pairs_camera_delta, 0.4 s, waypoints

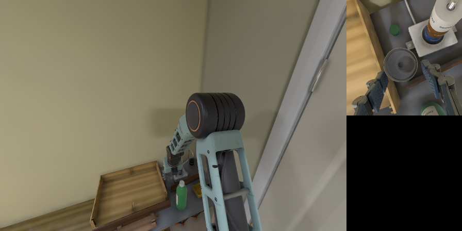R -16 376 725, -8 75 66, 97 -9 23, 64. Base. Camera 740, 0 -92 -38

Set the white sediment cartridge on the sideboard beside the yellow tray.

position x=+14 y=-31 z=-39 rotation rx=+0.3 ry=+2.1 rz=+0.9 | base forward=+0 left=+0 turn_left=+0.0
